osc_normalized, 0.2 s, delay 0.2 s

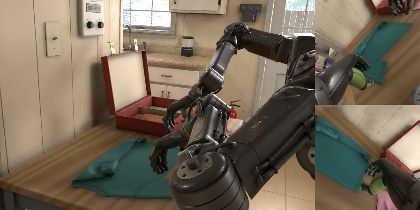R 432 -135 80, 1 0 -100, 100 -1 1, 34, tips 15 23 124, 21 71 125, 4 72 125, -13 71 122, -28 73 110. L 350 141 73, 2 0 -100, -97 26 -2, 32, tips 15 -24 124, 21 -71 125, 4 -71 125, -12 -71 121, -28 -73 109. Base. Camera 125 838 461, 35 -89 -27, -92 -38 4

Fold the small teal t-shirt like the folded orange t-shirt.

[-0.020, -0.003, -0.104, -0.007, -0.009, 0.000, 0.57, -0.004, 0.014, -0.002, 0.000, -0.012, -0.001, 0.000, -0.011, -0.001, 0.000, 0.000, 0.000, 0.000, 0.000, 0.000, -0.014, -0.011, -0.092, -0.016, -0.007, 0.001, 0.40, -0.004, 0.044, 0.011, 0.000, -0.011, 0.006, 0.000, 0.001, 0.005, 0.000, 0.000, 0.000, 0.000, 0.000, 0.000, 0.000, 0.000, 0.000]
